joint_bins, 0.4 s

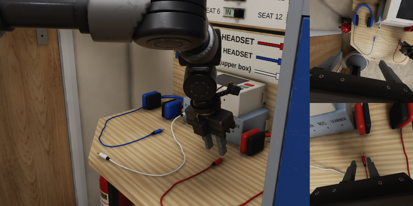R joints 91 38 -115 84 -49 -10 127, 649 -313 769, 36 6 -93, 16 -99 0, 32. L joints 128 -9 -125 61 -74 52 156, 582 28 1084, 0 0 -100, 0 -100 0, 110. Torso joints 652. Camera 122 -839 1166, 51 78 -36, 84 -55 0

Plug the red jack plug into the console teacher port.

127 130 123 129 136 126 127 73 128 128 128 128 129 128 129 255 129
